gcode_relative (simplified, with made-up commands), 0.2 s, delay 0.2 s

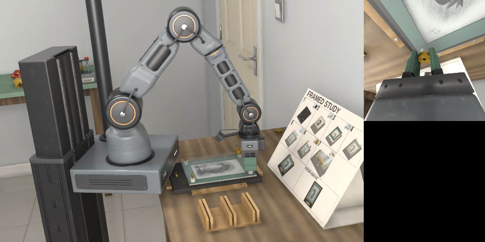R 438 85 52, 0 0 -100, -5 100 0, 24. Base. Camera 526 -1324 711, -20 92 -33, 98 19 -8

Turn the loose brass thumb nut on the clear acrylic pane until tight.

G91 G1 X0.0 Y0.0 Z0.0 A0.0 B0.0 C-23.9 S0.0
